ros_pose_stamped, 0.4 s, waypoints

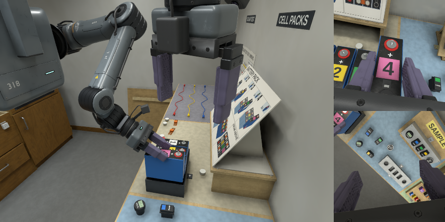R 603 -217 453, 2 6 -100, 85 -53 -1, 94. L 512 -7 173, 83 0 -55, 0 -100 0, 45. Base. Camera 621 -468 563, -19 87 -45, 98 20 -2
right_pose: {position: {x: 0.6031, y: -0.2174, z: 0.4530}, orientation: {x: -0.873, y: -0.486, z: -0.022, w: 0.021}}
right_gripper: {position: 0.0940}
left_pose: {position: {x: 0.5120, y: -0.0071, z: 0.1730}, orientation: {x: 0.882, y: -0.001, z: 0.472, w: 0.001}}
left_gripper: {position: 0.0447}
base: {forward: 0.0000, left: 0.0000, turn_left: 0.000}

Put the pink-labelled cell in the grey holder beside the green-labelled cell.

right_pose: {position: {x: 0.6036, y: -0.2173, z: 0.4529}, orientation: {x: -0.873, y: -0.486, z: -0.023, w: 0.021}}
left_pose: {position: {x: 0.5126, y: -0.0065, z: 0.1714}, orientation: {x: 0.881, y: -0.002, z: 0.473, w: 0.000}}
left_gripper: {position: 0.0337}
base: {forward: 0.0001, left: 0.0002, turn_left: 0.000}
